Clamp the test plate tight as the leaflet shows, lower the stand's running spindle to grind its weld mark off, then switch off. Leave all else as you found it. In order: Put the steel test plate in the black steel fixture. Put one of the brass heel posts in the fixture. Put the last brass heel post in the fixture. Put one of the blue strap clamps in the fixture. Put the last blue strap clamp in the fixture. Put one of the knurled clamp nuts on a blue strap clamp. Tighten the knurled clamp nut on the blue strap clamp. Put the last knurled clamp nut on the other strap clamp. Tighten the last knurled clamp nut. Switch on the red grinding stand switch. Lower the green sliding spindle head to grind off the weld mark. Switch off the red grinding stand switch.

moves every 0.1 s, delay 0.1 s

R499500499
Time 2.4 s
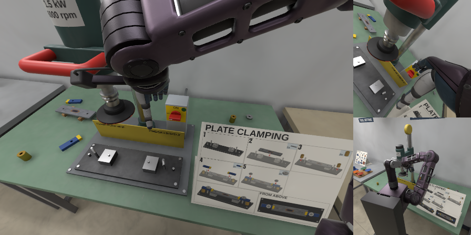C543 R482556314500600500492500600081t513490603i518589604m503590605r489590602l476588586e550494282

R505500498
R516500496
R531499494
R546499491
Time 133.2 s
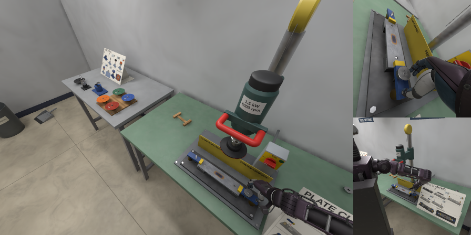C543 R587679310499600500487500599042t513512605i520567606m506567605r491534555l482533550e608587241

R449498501
R459497477m500501500
R484497465t513508502e504495477
R525499477t506505500e510481487
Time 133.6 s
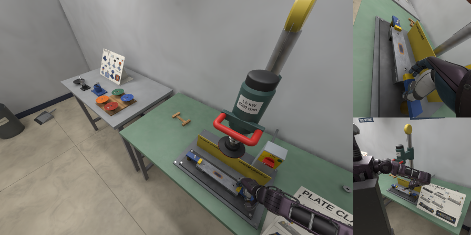C543 R574678308500600500487500599043t510510605i520566605m505566605r491534555l482533550e605592242

R547501498t502502500e509479502
R537502513t501500500m498495499e504489511
R513502516500500498500i497497500m496487499e500499514
R489502509500490500500i497492500m498496500e499501515
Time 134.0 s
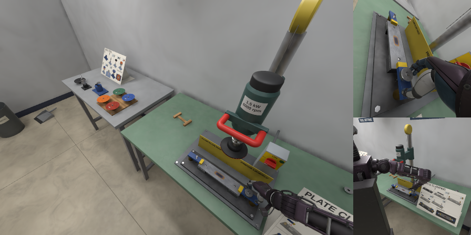C543 R586679307500600500487500599043t513513605i521569606m506568605r491534555l482533550e609586241

R484500503500480499500t499505500i499494500m499495500
R488499501500484499500t500504500i500494500m500495500
Rt500504500i500499500m500495500
Rt500505500m500495500
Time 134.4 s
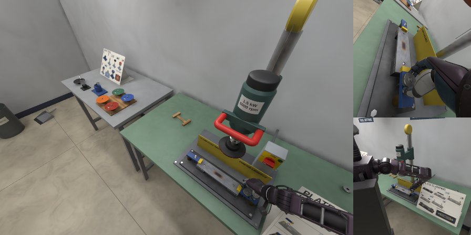C543 R581679309500600500467500594033t513516605i520562606m505562605r491534555l482533550e608585247

Rt500505499i500496499m500498499
Rt501516496i499489498m500493497r500500498l501500499
Rt502525492i499485496m500488495l501500498
Rt501523493i499488497r500500497
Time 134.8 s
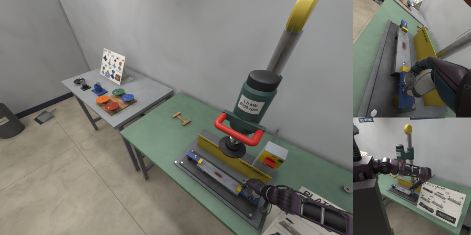C543 R581679309500600500467500594029t513518604i520560605m505560605r491534554l482533549e608585248

Rt501521494m500489497l501500498
R498499500500504500500r500500498l501500498
R498499500500508500500t501524492i498487497m499488496r500500498
R498500500500513500500t501521494i498489498m499489497r500500498l500500498
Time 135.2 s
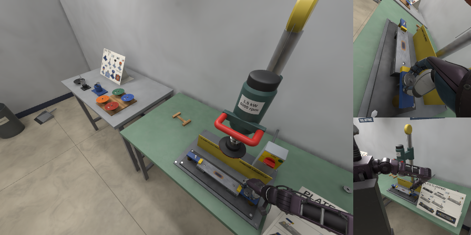C543 R581679309500600500471500596028t513519604i521560605m505560605r492534552l483533547e608585247

R499500500500517500500t503521494r500500498l500500498
R499500500500519500500t505523493i498489497m500489496r500500498
R500500500500519500500t507526491i498487496m500487495r500501498l500501498
R500500500500519499500t509529490i497486496m500485494r500501498
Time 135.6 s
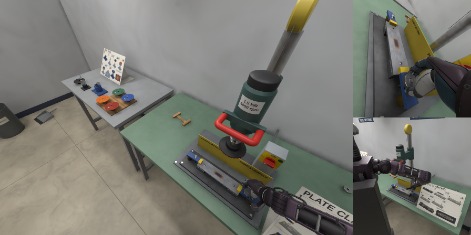C543 R581679309500600500495500600027t507519604i521559605m505560605r492534549l482533545e606590242

R500499500500520499500t511530489i497485496
R500499500500520500500t512530489m499485494r500501499l500501499
R499499500500519500500t514530489
R499499499500512499500
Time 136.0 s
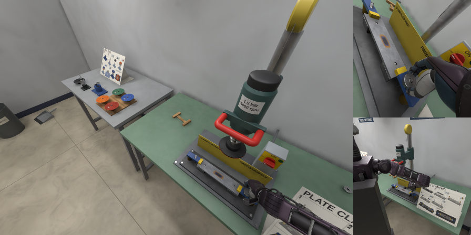C543 R581679309500600500522500598026t505520603i522558605m506559605r492535548l482534543e603595238

Rt517529488i496485495r500501499
R498499500
Rt518529488i495484494
R498499500500501500500
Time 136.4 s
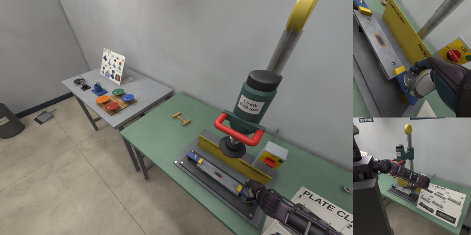C543 R581679309500600500528500596025t505521603i522559605m505558605r492536547l482535543e602598237

R498499500500503500500t520529488i496483494
R498499500500505500500
R498499500500506500500
R497499501500506500500
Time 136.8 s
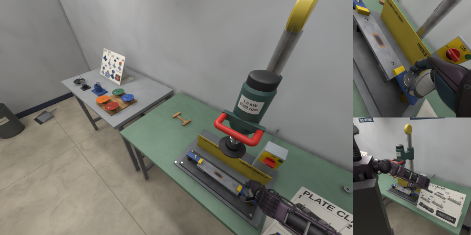C543 R581679309500600500531500595025t506521603i522559605m505558605r492536547l482535543e601598236

hold
R497499501500503500500t521530488i495482494
hold
hold
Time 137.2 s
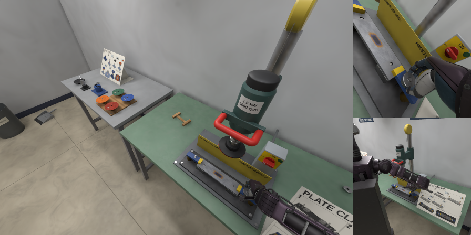C543 R581679309501600500535500594024t507521604i521559605m505556604r492536547l482535543e600599236

R498499501500500500500m499490496
hold
hold
Rt516529487i497481494m501495498
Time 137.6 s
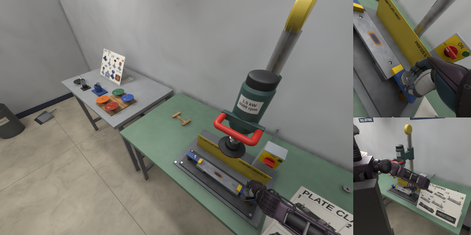C543 R582679309501600500535500594022t510521604i520560605m504552603r492536547l482535543e600599237

R495500502t513525490i498483495m501496499
Rt507511498i499493499m500498500
Rt500499500i500501500m499501500
Rt500497500i500503500m499503500
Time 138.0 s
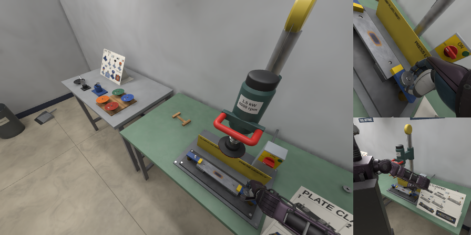C543 R582679309501600500535500594023t510521604i520560605m504553603r492536547l482535543e600599237

Rt501495500i500504500m500504500
Rt503491500i500509500m501511501r500499503l500500502
Rt505492500i500505500m501512501l500499502
Ri500501500m502510501r500499506l500498505
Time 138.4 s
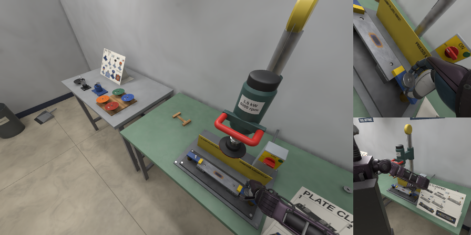C543 R581679309500600500535500594038t510514604i520567605m504561604r492535548l482535544e601599236

Rt502500500m501503501r500499504l500499503
Rr500500503
Rr500500502l500500501
R499499500r500499503l501499503
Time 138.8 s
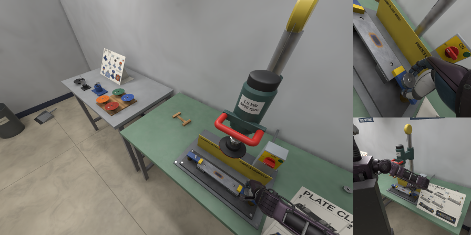C543 R581679309500600500535500594042t513512604i520566605m505567605r492534553l482533547e601599236

hold
hold
hold
hold
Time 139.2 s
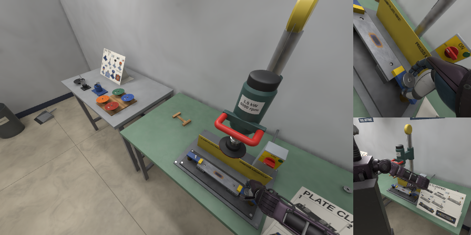C543 R581679309500600500535500594042t513512604i520566605m505566605r492533556l482532550e601599236

R499499500500501500500
hold
hold
R494500501
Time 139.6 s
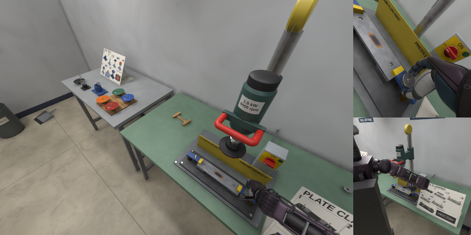C543 R582679309500600500536500593042t513512604i520566605m505566605r492533556l482532550e601599236

R491500501t499505501i500495500m500495500
R492500501
Ri500495500m500495500
Rt500505500i500494500m501500500
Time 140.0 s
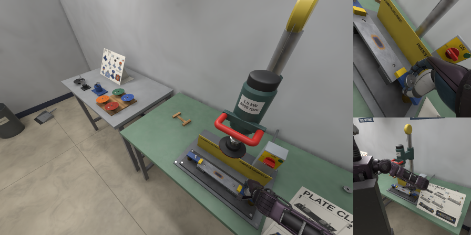C543 R579679309500600500536500593034t512516605i520562605m505563605r492533556l482532550e600601236

Rt500505500i500494500
Rt500506500i500494500
Rt500506499i500497499m500496499
Rt502517495i499491497m499490497r500500498l500501499
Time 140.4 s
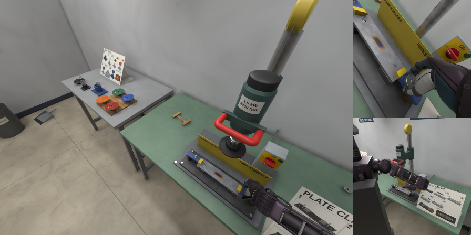C543 R579679309500600500536500593030t512519605i520558606m506564606r492533556l482532550e600601236

Rt503528489i498486495m499484495r500500497l500500498
Rt503530488i498485495m499484494
Rt503530488i498484495m499483494r500500497l501500498
R500499500500504500500t502529488l501500498
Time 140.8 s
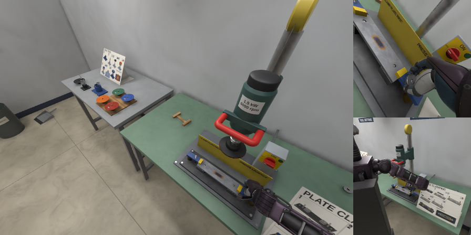C543 R579679309500600500536500593025t513522604i520557605m505562605r492533553l482532548e600601236

R500499500500508500500r500500498
R500499500500510500500r500500498l500500498
R500499500500511500500
R500499500500511500500r500500498l500500498
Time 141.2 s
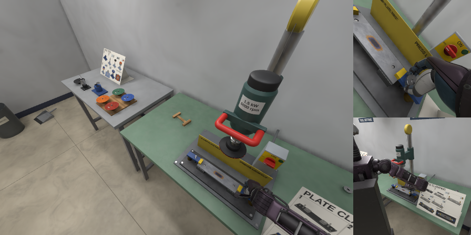C543 R579679309500600500546500589025t512521604i521555605m505562605r492533551l483533546e599603235

R500499499500511500500
R500499499500510500500
R500499499499508500500t507529488i497488496m499482494r499501499l500501499
R501499499499505500500
